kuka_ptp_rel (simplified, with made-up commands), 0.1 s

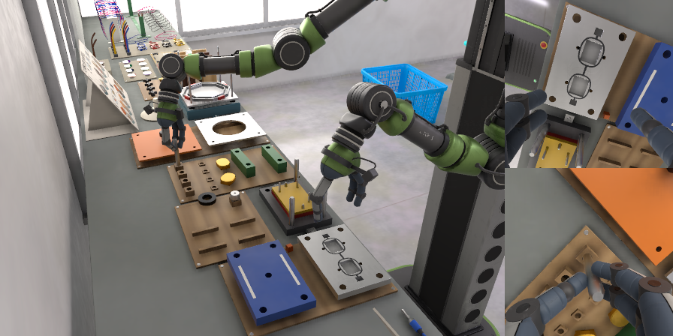R joints 19 46 43 32 -77 107, 716 -392 91, -6 -8 -99, -63 -77 10, 3, tips 0 -9 145, 12 11 146, -12 10 146. L joints -13 -2 127 -18 -88 -157, 467 164 166, 0 0 -100, 97 26 0, 87, tips 0 53 145, 12 -51 147, -12 -51 147. Torso joints 686. Base. Camera 884 830 737, -28 -81 -52, -94 34 -3

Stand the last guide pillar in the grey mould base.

R: PTP_REL {A1 -0.28, A2 -1.37, A3 3.56, A4 -0.32, A5 -1.46, A6 1.91}
R: GRIP(0.0)
L: GRIP(87.7)
